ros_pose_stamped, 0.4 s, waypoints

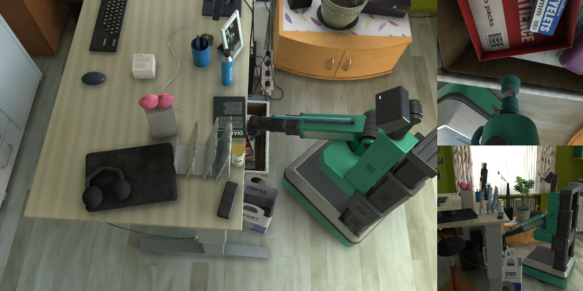R 512 270 314, 0 0 -100, 94 -35 0, 40. Camera -121 1052 2346, 32 -27 -91, -66 -75 -1
pose: {position: {x: 0.5120, y: 0.2696, z: 0.3138}, orientation: {x: 0.820, y: 0.572, z: 0.002, w: 0.001}}
gripper: {position: 0.0400}

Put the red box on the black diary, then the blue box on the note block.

pose: {position: {x: 0.5363, y: 0.2965, z: 0.2495}, orientation: {x: 0.820, y: 0.572, z: 0.002, w: 0.001}}
